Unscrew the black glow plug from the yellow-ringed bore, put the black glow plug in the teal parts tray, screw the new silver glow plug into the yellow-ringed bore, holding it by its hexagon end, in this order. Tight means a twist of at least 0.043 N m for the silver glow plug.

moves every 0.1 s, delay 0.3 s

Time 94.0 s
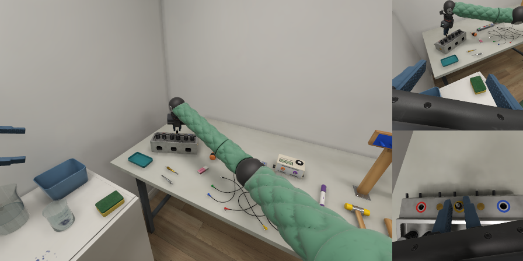C530 R469637485496591541600503503021e549612366 L367577360569539561552533421110e317610213

R502499498499518495500
R502501498500518495500
R502503497500519495500e467479502
R501502497500518495500
R502501497500518495500
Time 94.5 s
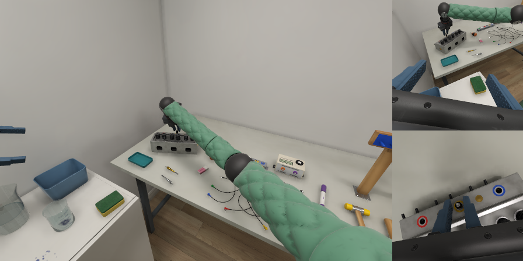C530 R469637485519591537594493467021e538606367 L368577360569539561552533421110e317610213

R501501496499517496500
R502499497499513496500
R502498497500508497500
hold
R503499498500501500500 L502498499
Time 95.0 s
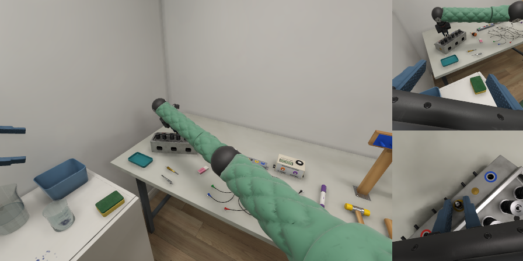C530 R470639484538589526577485438021e524597367 L368577360569539561552533421110e317610213

R502499498
R501498498500500501479
hold
R501499498500500500500
hold
